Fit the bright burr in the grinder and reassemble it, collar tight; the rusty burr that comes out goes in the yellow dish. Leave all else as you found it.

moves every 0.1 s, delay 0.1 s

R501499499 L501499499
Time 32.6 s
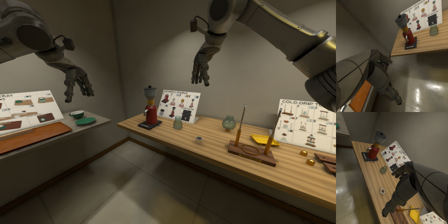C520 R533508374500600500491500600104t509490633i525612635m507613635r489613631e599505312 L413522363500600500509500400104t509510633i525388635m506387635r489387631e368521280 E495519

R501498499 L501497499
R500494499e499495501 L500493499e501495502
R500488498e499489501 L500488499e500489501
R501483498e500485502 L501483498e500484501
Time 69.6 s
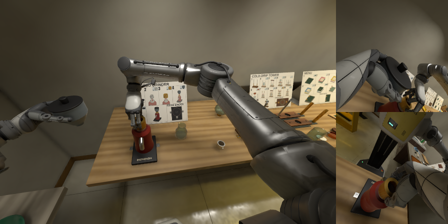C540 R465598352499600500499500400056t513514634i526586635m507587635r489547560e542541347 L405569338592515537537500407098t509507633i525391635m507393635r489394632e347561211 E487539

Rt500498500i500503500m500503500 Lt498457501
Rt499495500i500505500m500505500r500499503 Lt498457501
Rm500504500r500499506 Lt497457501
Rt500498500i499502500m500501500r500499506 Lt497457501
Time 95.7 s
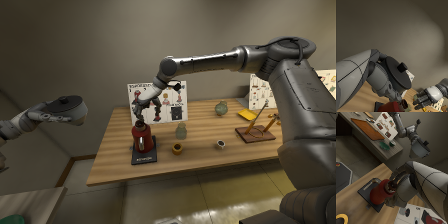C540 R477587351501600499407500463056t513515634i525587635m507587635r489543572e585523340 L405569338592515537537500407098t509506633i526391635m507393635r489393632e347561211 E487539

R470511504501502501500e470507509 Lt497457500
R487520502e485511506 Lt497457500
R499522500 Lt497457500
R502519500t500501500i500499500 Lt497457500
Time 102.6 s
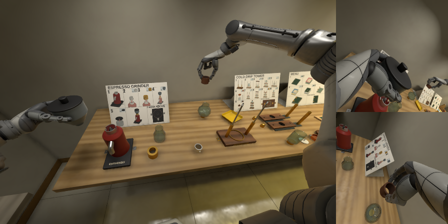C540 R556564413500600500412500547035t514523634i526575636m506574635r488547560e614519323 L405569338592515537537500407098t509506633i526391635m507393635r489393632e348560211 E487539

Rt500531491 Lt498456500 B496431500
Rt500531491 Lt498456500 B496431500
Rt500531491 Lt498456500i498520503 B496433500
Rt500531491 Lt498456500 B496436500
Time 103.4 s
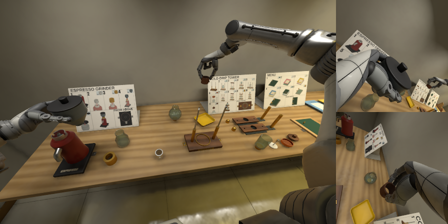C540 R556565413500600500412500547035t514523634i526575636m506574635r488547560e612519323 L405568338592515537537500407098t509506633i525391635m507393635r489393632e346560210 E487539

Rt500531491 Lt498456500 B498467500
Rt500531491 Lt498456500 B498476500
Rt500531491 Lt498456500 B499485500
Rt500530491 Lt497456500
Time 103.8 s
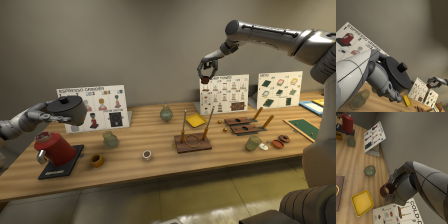C540 R556565413500600500412500547035t514523634i526575636m506574635r488547560e612519323 L404568338592515537537500407098t509506633i525391635m507393635r489393632e346560210 E487539

Rt500530491 Lt497456500
Rt500531491m500487496 Lt497456500
Rt500531491 Lt497456500
Rt500531491 Lt497456500
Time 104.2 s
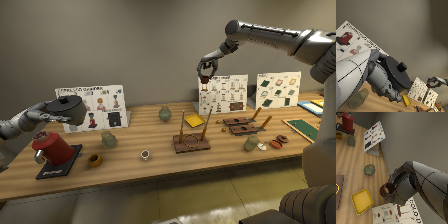C540 R556564413500600500412500547035t514523634i526575636m507574635r488547560e613519323 L405569338592515537537500407098t509506633i525391635m507393635r489393632e347560211 E487539

Rt500530491 Lt497456500i499520503
Rt499530491i498483495 Lt497456500
Rt499529491 Lt497456500
Rt499529491m500488495 Lt497456500
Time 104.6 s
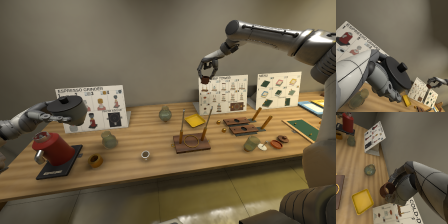C540 R556565413500600500412500547035t514523634i526575636m507574635r488547560e613519323 L405568338592515537537500407098t509506633i525391635m507393635r489393632e347560211 E487539

Rt499529491 Lt497456500
R500500498t499529491 Lt497456500
R499510496500499500500t499530491 Lt497456500
R497522494500497500500t499531491m499487496 Lt497456500
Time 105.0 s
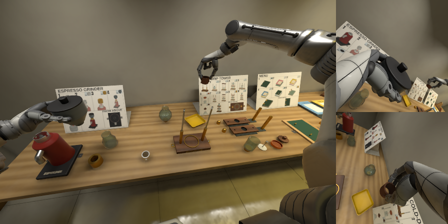C540 R556565413500600500412500547035t514523634i526575636m507574635r488547560e613519323 L405568338592515537537500407098t509506633i525391635m507393635r489393632e347560211 E487539

R495534493500495500500t500531491i497483495 Lt497456500
R493542491500495500500t500531491 Lt497456500
R494549491501495501500t499531491m500487495e503517504 Lt497456500
R496554493501496501500t499530491e501518505 Lt497456500
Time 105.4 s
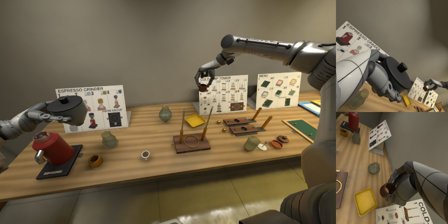C540 R554579410501600499409501542035t514523634i526575636m506574635r488547560e615525323 L405568338592515537537500407098t509506633i525391635m507393635r489393632e347560211 E487539

R498555495t499530491i498483495e499522508 Lt497456500
R499556497t499530491e497523509 Lt497456500
R500556499500500500500t499530491 Lt497456500
R501554499t499530491 Lt497456500
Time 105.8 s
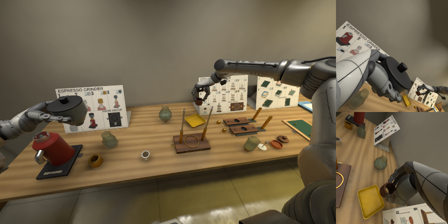C540 R552604408500600500408500538035t514523634i526575636m507574635r488547560e616533326 L405568338592515537537500407098t509506633i525391635m507393635r489393632e347560211 E487539

R501547499t499530491 Lt497456500
R501539498t499530491 Lt497456500
R500528498t499530491e494514506 Lt497456500
R500518499t499530491 Lt497456500
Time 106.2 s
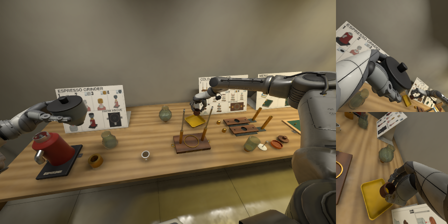C540 R552625408500600499408500538035t514523634i527575636m507574635r488547560e614544328 L405568338592515537537500407098t509506633i525391635m507393635r489393632e347560210 E487539

R500508499t499529491 Lt497456500
Rt499529491 Lt497456500
Rt499529491 Lt497456500
Rt499530491m500488496 Lt497456500
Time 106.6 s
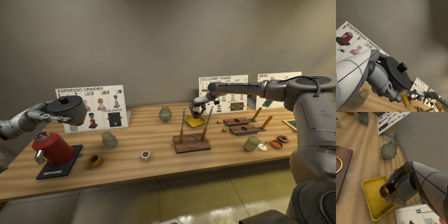C540 R552631408500600500408500538035t514523634i527574635m507574635r488547560e613546329 L405568338592515537537500407098t509506633i525391635m507393635r489393632e347560210 E487539

Rt499530491 Lt497456500
Rt499530491 Lt497456500
R500500499t499530491 Lt497456500
R500509497t499530491 Lt497456500
R501518496t499530491 Lt497456500
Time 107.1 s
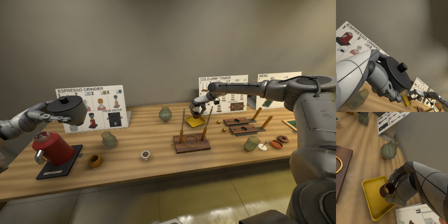C540 R552631408500600500408500538035t514523634i527575636m507574635r488547560e613546329 L405568338592515537537500407098t509506633i525391635m507393635r489393632e347560211 E487539

R501519496t499530491 Lt497456500
R500516496t499529491 Lt497456500
R500512497t499529491 Lt497456500
R500509498t499522495i498487497m499491497 Lt497456500
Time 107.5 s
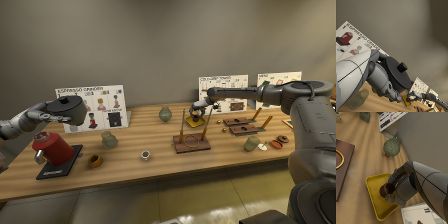C540 R552639407500600500408500539035t514523634i527575636m507574635r488547560e613551330 L405568338592515537537500407098t509506633i525391635m507393635r489393632e347560210 E487539

R500504499t500508499i499496499m500497499 Lt497456500
Rt500499500i500501500m500501500 Lt497456500
Lt497456500
Ri500501500m500501500 Lt497456500
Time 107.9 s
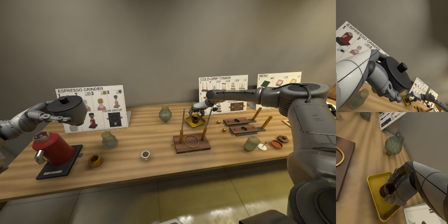C540 R552642407500600500408500538039t514520634i527576636m507576636r488547560e613552330 L405568338592515537537500407098t509506633i525391635m507393635r489393632e347560211 E487539

Rt500500499i500501500m500501500 Lt497456500
Rt500498500i500503500m500503500 Lt497456500
Rt499495500i500507500m500507500r500499503 Lt497456500
Ri499507500m500507500r501497507 Lt497456500
Rt500498500i499504500r501497507 Lt497456500
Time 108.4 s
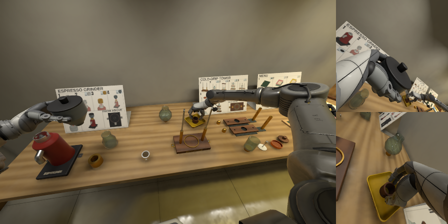C540 R552642407500600500408500539048t513517634i527581636m507581636r489546562e613552330 L405568338592515537537500407098t509506633i525391635m507393635r489393632e347560211 E487539

R501497499t500501500m500501500r500498507 Lt497456500
R501488499t500499500i500503500m500503500e499492501 Lt497456500e500500501
R500477499t499497500i500505500m500505500r500500503 Lt497456500
R500469498 Lt497456500
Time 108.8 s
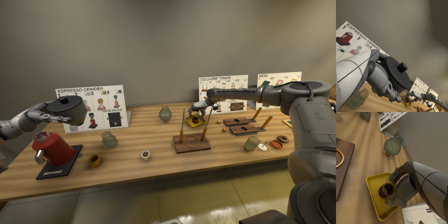C540 R552638407500600500408500539053t513516634i526585636m507585636r489543570e613551330 L405568338592515537537500407098t509506633i525391635m507393635r489393632e347561210 E487539

R500464498 Lt497456500
R501455499e502478497 Lt497456500
R499447499 Lt497456500
R493443497 Lt497456500
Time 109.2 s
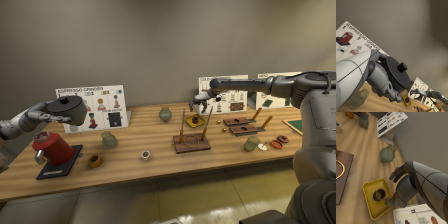C540 R552621407500600500408500539059t513514634i526589636m507589636r489544571e615542328 L405568338592515537537500407098t509506633i525391635m507393635r489393632e347560211 E487539

R486442495 Lt497456500
R475446492500503500500e494472498 Lt497456500
R465453489500507500500e490471500 Lt497456500
R455462487500510500500e486475503 Lt497456500
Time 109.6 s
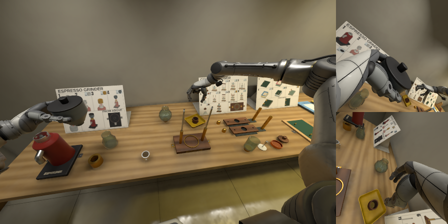C540 R544598405500600501409500542059t513513634i526589636m507589636r489544571e616531325 L405569338592515537537500407098t509506633i525391635m507393635r489393632e347561211 E487539

R449471485500510500500e481477506 Lt497456500
R446477483500510500500e477478509 Lt497456500
R445481480500510500500e475480510 Lt497456500
R446485475500511501500e475482509 Lt497456500
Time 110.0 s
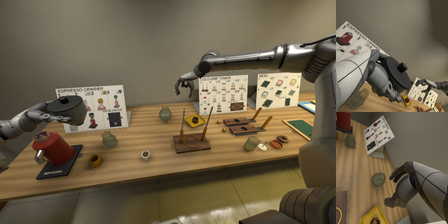C540 R522586398501600500417501555059t513513634i526589636m507589636r489544571e609519326 L405568338592515537537500407098t509506633i525391635m507393635r489393632e347561211 E487539

R449489470500511501500 Lt497456500
R452495464500511501500 Lt497456500
R456501459500511501500 Lt497456500
R461507455500510501500 Lt497456500
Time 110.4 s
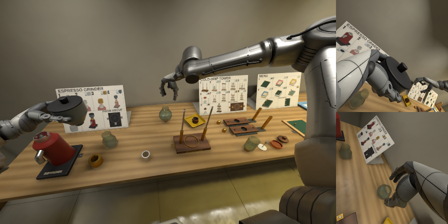C540 R499582385501600500427500568059t513513634i526589636m507589636r489544571e599513330 L405569338592515537537500407098t509506633i525391635m507393635r489393632e347560211 E487539

R466512452500509501500 Lt497456500
R471516449500509501500e476504512 Lt497456500
R474518448500509501500 Lt497456500
R476520448499509500500 Lt497456500
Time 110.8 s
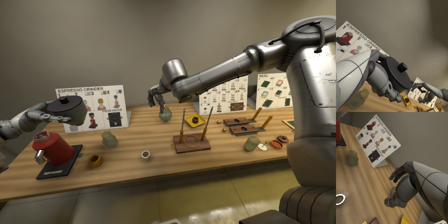C540 R485588364500600501437499578059t513513634i526589636m507589636r489544571e589513335 L405568338592515537537500407098t509506633i525391635m507393635r489393632e347560211 E487539

R477522448499509500500 Lt497456500
R478528452499509500500 Lt497456500
R481536458499508500500e453522516 Lt497456500
R486546468500505500500e458532515 Lt497456500
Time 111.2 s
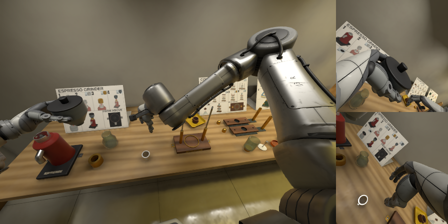C540 R475599342500600500449500586059t513513634i526589636m507589636r489544571e573519342 L405568338592515537537500407098t509506633i525391635m507393635r489393632e347560211 E487539

R491552478e469544514 Lt497456500
R496550488e480545510 Lt497456500
R500545495e491541507 Lt497456500
R502533499e497530504 Lt497456500
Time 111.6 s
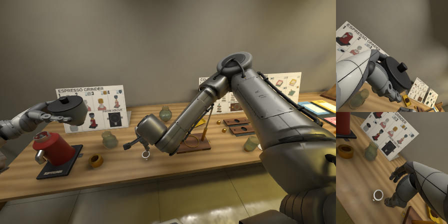C540 R471621334500600500451500587059t513513634i526589636m507589636r489544571e559535347 L405569338592515537537500407098t509506633i525391635m507393635r489393632e347560211 E487539

R501522499e497520502 Lt497456500
R501510499 Lt496456500
Lt496456500
Lt496456500
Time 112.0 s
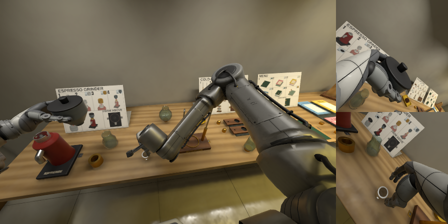C540 R471629334500600500451500587059t513513634i526589636m507589636r489544571e558544348 L405568338592515537537500407098t509506633i525391635m507393635r489393632e347560211 E487539

Lt496456500
Lt496456500
Lt496456500i499519503
Lt496456500
Lt496456500
Lt496456500
R502499500 Lt496456500
Lt496456500
Lt496456500
Lt496456500
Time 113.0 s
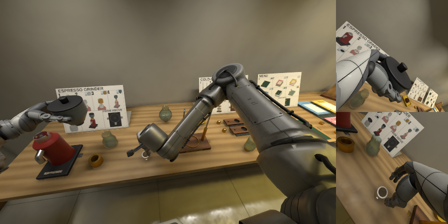C540 R471629335500600500451500587059t513513634i526589636m507589636r489544571e558544348 L405568338592515537537500407098t509506633i525391635m507393635r489393632e347560211 E487539

Lt496456500
R501503499t500503500m500499500 Lt496456500
R501510499t500507500i499497500m499497500r500500499 Lt496456500
R500515499t500501500i500499500m500498500r500500501 Lt496456500
R500517499i500499500r500500501 Lt496456500
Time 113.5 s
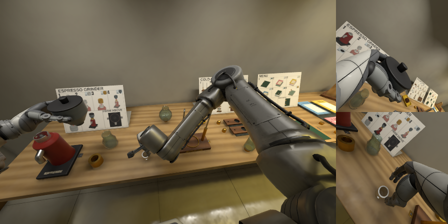C540 R471632335500600500451500587053t513517634i525587636m507587636r489544571e558546348 L405568338592515537537500407098t509506633i525391635m507393635r489393632e347560211 E487539

R500516500e496513501 Lt496456500
R501516499e497513500 Lt496456500
R501515499500500501500t501503501i500497500m500496500e497512500 Lt496456500
R501514499t500504500i500498500m500497500r500500499e499512500 Lt496456500
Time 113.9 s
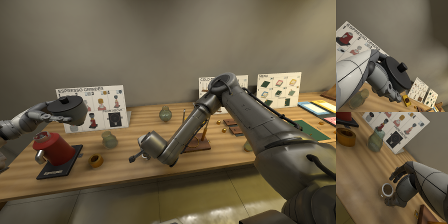C540 R471640334500600500451500587055t513515634i526587636m507587636r489544572e557552348 L405569338592515537537500407098t509506633i525391635m507393635r489393632e347560211 E487539

R501509499t501516498i499492499m499492498r500500497e500509499 Lt496456500
Rt500501500i500497500m500499500r500500499 Lt496456500
Ri500499500r500500501 Lt496456500
R501501499t499494501 Lt496456500
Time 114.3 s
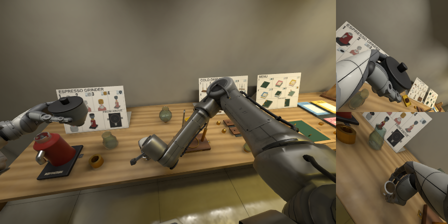C540 R471644334500600500451500587043t514523634i525582635m507581635r489544570e556557348 L405570338592515537537500407098t509506633i525391635m507393635r489393632e347561211 E487539

Lt496456500
Rt501504500i500496500m500496500 Lt496456500
Rt501506500i500495500m500494500 Lt496456500
Rt501507500i500495500 Lt496456500
Rt501505500i500501500m500494500 Lt496456500
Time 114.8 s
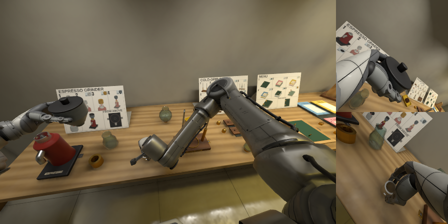C540 R471644335500600500451500587041t514522634i526580636m507579636r489544571e556557348 L405569338592515537537500407098t509506633i525391635m507393635r489393632e347561211 E487539

Rt501508498i500496499m500496498r500500499 Lt496456500
Rt502521494i499488497m499490496r500500497 Lt496456500
Rt502527492i499486497m499487495 Lt496456500
Rt502526493r500500497 Lt496456500
R501492499t502526493i498486497m500487496r500500497 Lt496456500
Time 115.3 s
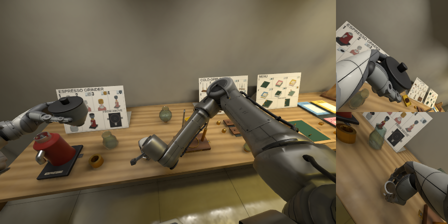C540 R471644334500600500451500587036t514525634i526578635m507577635r489544569e556557348 L405569338592515537537500407098t509506633i525391635m507393635r489393632e347561211 E487539

R501482499t502527492m500487496r500500497 Lt496456500
R501472499500499500500t502528492r500500497 Lt496456500
R501466500500496500500t502530491i498485497m499486495r500501497e507471500 Lt496456500
R500460501500491500500t503533489i498483496m499484494r500501497e511463498 Lt496456500
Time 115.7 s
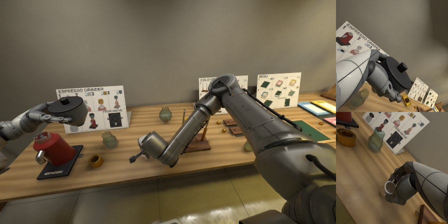C540 R471638334500600500450500587036t514525634i526578635m507577635r489544565e558552348 L405569338592515537537500407098t509506633i525391635m507393635r489393632e347561211 E487539

R500452503500486500500t503536487i498481495m499482493r500501497e518455495 Lt496456500
R500447505500480500500t503536487e524449491 Lt496456500
R499447508500473500500t503536487i497481495r500501498e528448487 Lt496456500
R498448511499468500500t503535487m500483494e528449483 Lt496456500
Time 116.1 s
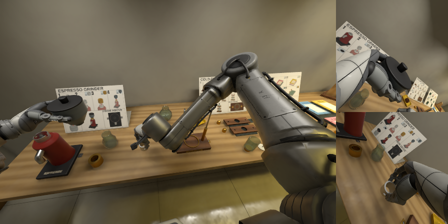C540 R470618336500600500434500575035t514526634i527578635m506576635r489545562e565533346 L405568338592515537537500407098t509506633i525391635m507393635r489393632e347560211 E487539

R498449514499466500500t503535487r500502499e520444478 Lt496456500
R497455513500470501500t503535487e508445477 Lt496456500
R497465510500478501500t503534488i498481495e498454479 Lt496456500
R499474508500483500500t502534488 Lt496456500
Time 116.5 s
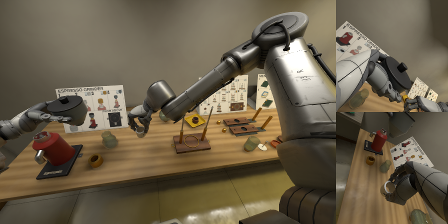C540 R469598341500600500407500537035t515526634i526578635m506576635r489547560e573510338 L405569338592515537537500407098t509506633i525391635m507393635r489393632e347561211 E487539

R499477508500485500500t502533488i498482495m500484494 Lt496456500
R499476508500486501500t502532489e481463479 Lt496456500
R498474509501485501500t502531489e495487492 Lt496456500
R498472508501482500500t502531490i497483496m500485495e510518510 Lt496456500
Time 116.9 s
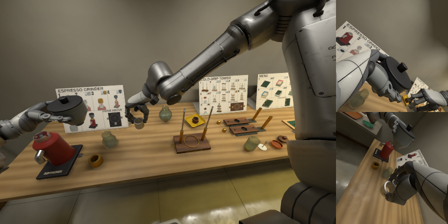C540 R468587345500600500401500513035t514526634i527578635m506576635r489547560e569492329 L405568338592515537537500407098t509506633i525391635m507393635r489393632e347560211 E487539

R500472507500480499500t502532489e515534519 Lt496456500
R500471508499479499500t502532489e509535520 Lt496456500
R499467509499478499500t502532489e499530518 Lt496456500
R498468508500478500500t501532489e491523514 Lt496456500
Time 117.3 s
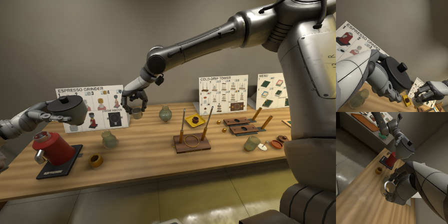C540 R466575349499600501401499485035t514526634i526578636m507577635r489547560e573502334 L405568338592515537537500407098t509506633i525391635m507393635r489393632e347560211 E487539

R499475506500483500500t501532489 Lt496456500
R501484504499489499500t501531489 Lt496456500
R502492502499495499500t501531489 Lt496456500
Rt501532489 Lt496456500
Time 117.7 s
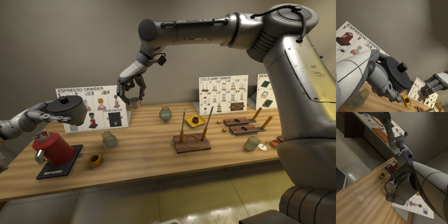C540 R465565352499600500408499460035t514526634i526578636m507577635r489547560e571508338 L405568338592515537537500407098t509506633i525391635m507393635r489393632e348560211 E487539

Rt501532489i498482495 Lt496456500
Rt501532489m500484494 Lt496456500
Rt501532489 Lt496456500
Rt501532489 Lt496456500
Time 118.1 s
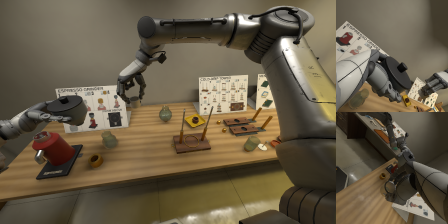C540 R465564352500600500409500459035t514526634i526578635m507577635r489547560e570509338 L405568338592515537537500407098t509506633i525391635m507393635r489393632e347560211 E487539

Rt501532489 Lt496456500 B500503500
Rt501532489 Lt496456500 B501510500
Rt501532489 Lt496456500 B501518500
Rt501532489 Lt496456500 B501526500
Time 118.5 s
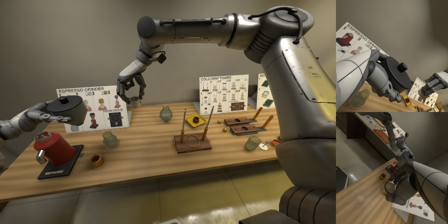C540 R465564352499600500409499459035t514526634i526578635m507577635r489547560e570509338 L405568338592515537537500407098t509506633i525391635m507393635r489393632e347560211 E487539

R498499498t501532489 Lt496456500 B502534500
Rt501532489 Lt496456500 B503541500
Rt501532489 Lt496456500 B503547500
Rt501532489 Lt496456500 B503553500
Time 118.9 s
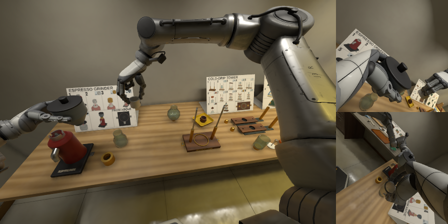C540 R465564352500600500409500459035t514526634i526578635m507577635r489547560e572509338 L405568338592515537537500407098t509506633i525391635m507393635r489393632e349560211 E487539

Rt501532489 Lt496456500 B503557500
Rt501532489 Lt496456500 B504561500
Rt501532489 Lt496456500 B504564501
Rt501532489 Lt496456500 B504565500
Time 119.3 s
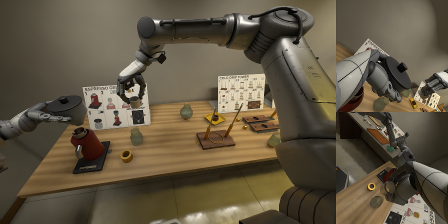C540 R465564352500600500409500459035t514526634i526578635m507577635r489547560e573509339 L405568338592515537537500407098t509506633i525391635m507393635r489393632e351560211 E487539

Rt501532489 Lt496456500 B504566500
Rt501532489 Lt496456500 B504566500
Rt501532489i497482495 Lt496456500 B504564500
Rt501532489 Lt496456500 B504561500
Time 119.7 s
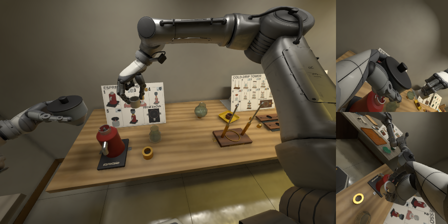C540 R466564352500600500409500459035t514526634i526578635m507577635r489547560e574509338 L405568338592515537537500407098t509506633i525391635m507393635r489393632e351560211 E487539

Rt501532489 Lt496456500 B503557501
Rt501533489 Lt496456500 B503553501
Rt501533489 Lt496456500 B503548500
Rt501533489 Lt496456500 B503541500
